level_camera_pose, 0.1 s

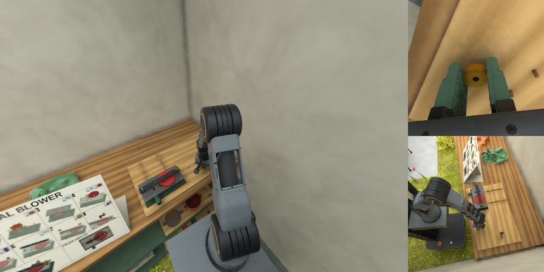R 2 692 480, 1 100 0, -98 1 22, 25. Base. Camera 737, 0 68 74, 100 0 0
R501673370501600500402501522025 B500500500

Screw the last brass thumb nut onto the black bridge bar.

R496665368501600500400501504000
